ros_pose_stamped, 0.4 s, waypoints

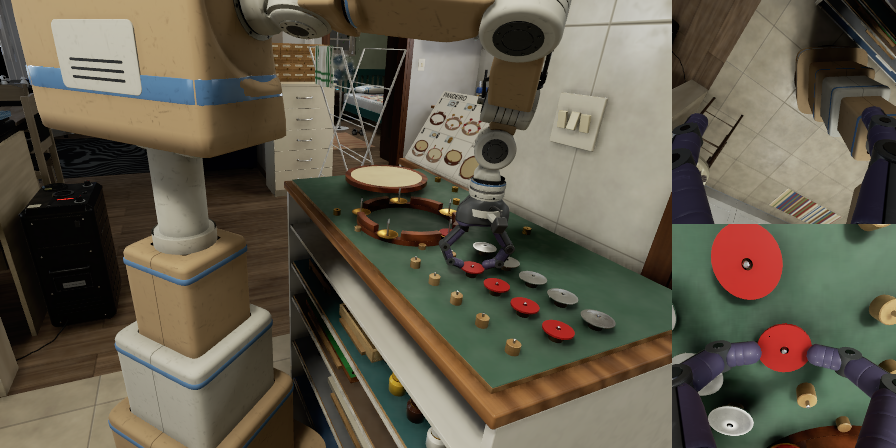R 200 -549 908, 0 0 -100, -46 89 0, 34, tips 0 -25 130, 0 25 130. L 293 340 1244, 0 0 -100, 0 -100 0, 126, tips 0 75 146, 0 -74 147. Base. Camera -533 -633 1290, 81 43 -40, 47 -88 3
right_pose: {position: {x: 0.1998, y: -0.5489, z: 0.9075}, orientation: {x: 0.235, y: -0.972, z: 0.001, w: 0.000}}
right_gripper: {position: 0.0341}
right_thumb: {thumb_x: 0.0000, thumb_y: -0.0255, thumb_z: 0.1301}
right_index: {index_x: 0.0000, index_y: 0.0253, index_z: 0.1302}
left_pose: {position: {x: 0.2929, y: 0.3396, z: 1.2439}, orientation: {x: -1.000, y: 0.000, z: 0.001, w: 0.000}}
left_gripper: {position: 0.1261}
left_thumb: {thumb_x: 0.0000, thumb_y: 0.0745, thumb_z: 0.1460}
left_index: {index_x: 0.0000, index_y: -0.0741, index_z: 0.1465}
base: {forward: 0.0000, left: 0.0000, turn_left: 0.000}

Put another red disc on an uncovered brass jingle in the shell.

right_pose: {position: {x: 0.2016, y: -0.5415, z: 0.9411}, orientation: {x: 0.242, y: -0.970, z: 0.000, w: 0.000}}
right_gripper: {position: 0.0195}
right_thumb: {thumb_x: 0.0000, thumb_y: -0.0189, thumb_z: 0.1271}
right_index: {index_x: 0.0000, index_y: 0.0147, index_z: 0.1264}
left_pose: {position: {x: 0.2930, y: 0.3396, z: 1.2439}, orientation: {x: -1.000, y: 0.000, z: 0.001, w: 0.000}}
